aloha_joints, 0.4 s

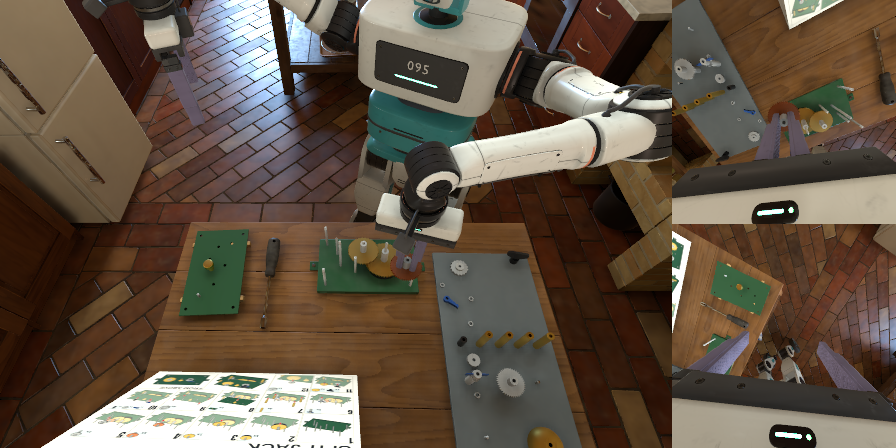R joints 147 47 -126 77 -57 107 -114, 450 -361 357, -1 0 -100, -68 -73 0, 128. L joints 118 29 -111 86 -65 86 64, 499 149 187, 0 0 -100, 21 -98 0, 14. Torso joints 372. Base. Camera 844 210 812, -47 -30 -83, -49 87 -3
[2.056, 0.502, -1.933, 1.507, -1.140, 1.498, 1.118, 0.11, 2.561, 0.815, -2.207, 1.338, -0.992, 1.871, -1.993, 1.00, 0.372, 0.000, 0.000, 0.000]

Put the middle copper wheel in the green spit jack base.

[2.036, 0.283, -1.874, 1.410, -1.101, 1.494, 1.245, 0.00, 2.561, 0.815, -2.206, 1.338, -0.991, 1.871, -1.993, 1.00, 0.372, 0.000, 0.000, 0.000]
